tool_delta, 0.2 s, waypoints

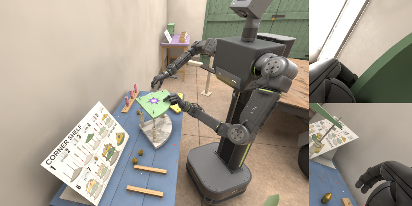R -13 552 1043, -41 87 -27, -73 -49 -47, 42, tips 12 12 105, 20 66 105, 5 66 106, -8 34 55, -18 33 50. L 42 484 753, -100 7 -6, 7 100 -5, 6, tips 12 -20 104, 18 -39 104, 5 -39 104, -8 -37 46, -18 -35 43. Base. Camera 729, -2 55 83, 100 4 0

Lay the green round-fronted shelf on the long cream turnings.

R500500500500500500499i500500500r500500500l501500499 L503550504499500500494t499467486i496514492m498512492r500501501l500500500 B500500501
